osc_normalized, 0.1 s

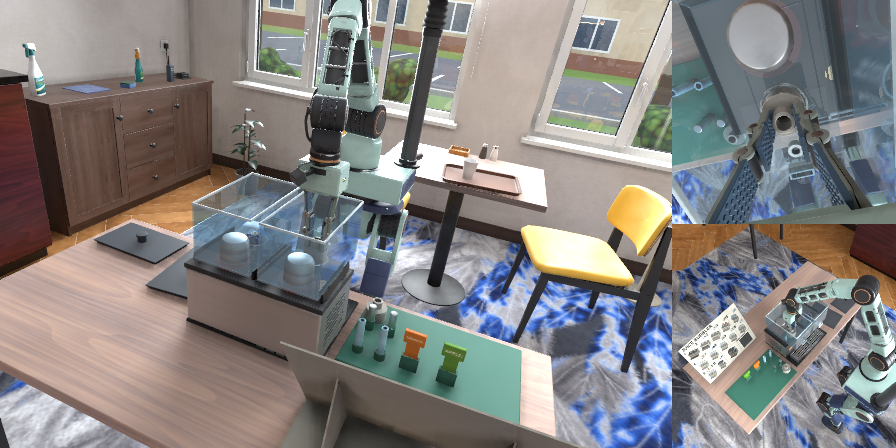R 520 76 229, -1 1 -100, 0 -100 -1, 24. Base. Camera 1327 389 691, -85 -29 -44, -37 92 11

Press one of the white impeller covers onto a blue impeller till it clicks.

[0.000, 0.000, 0.000, 0.000, 0.000, 0.000, 0.45, 0.000, 0.000, 0.000]
